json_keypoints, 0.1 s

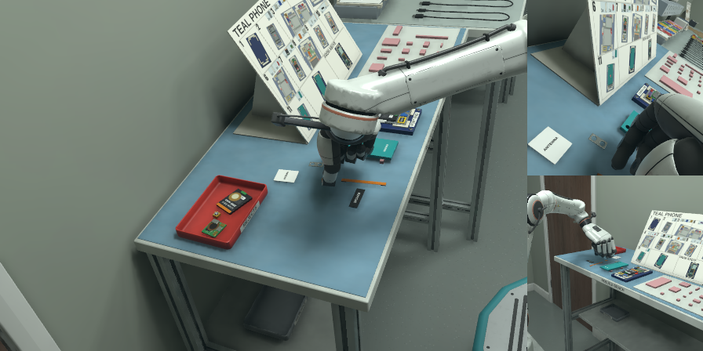R 626 198 15, 17 3 -98, 22 -98 1, 1, tips 25 51 155, 26 83 156, 9 62 105, -14 57 94, -30 55 85. Base. Camera 300 976 710, 41 -66 -63, -90 -41 -15
{"arm": {"points": [605.1, 194.0, 133.0, 623.6, 207.5, 14.7, 628.1, 187.5, 14.9], "thumb": [24.6, 50.6, 154.7], "index": [25.9, 83.2, 156.2], "middle": [8.8, 61.6, 105.4], "ring": [-13.7, 56.8, 93.6], "little": [-30.4, 55.2, 84.6]}, "base": [0.0, 0.0, 0.000]}

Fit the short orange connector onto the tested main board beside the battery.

{"arm": {"points": [605.4, 193.4, 130.1, 623.4, 207.4, 11.8, 627.8, 187.9, 11.9], "thumb": [24.6, 50.7, 154.7], "index": [25.8, 83.1, 156.2], "middle": [8.7, 61.7, 105.9], "ring": [-13.8, 56.9, 93.6], "little": [-29.7, 56.0, 84.1]}, "base": [-0.1, 0.1, 0.000]}
